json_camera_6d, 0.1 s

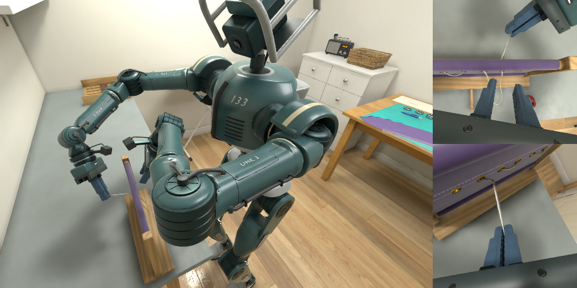R -362 168 660, 39 90 18, 11 15 -98, 2. L -231 101 648, -50 72 48, -25 -65 72, 26. Base. Camera 685, 3 -80 -60
{"right": {"position": [-0.362, 0.168, 0.660], "rotation": [0.916, -0.399, 0.042, 0.111, 0.152, -0.982], "gripper": 0.002}, "left": {"position": [-0.231, 0.101, 0.648], "rotation": [-0.827, -0.240, -0.508, -0.251, -0.651, 0.716], "gripper": 0.026}, "base": [0.000, 0.000, 0.000]}

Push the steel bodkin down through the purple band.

{"right": {"position": [-0.359, 0.142, 0.640], "rotation": [0.955, -0.291, -0.064, -0.029, 0.121, -0.992], "gripper": 0.000}, "left": {"position": [-0.228, 0.081, 0.625], "rotation": [-0.855, -0.326, -0.403, -0.076, -0.689, 0.721], "gripper": 0.026}, "base": [0.000, 0.000, 0.000]}
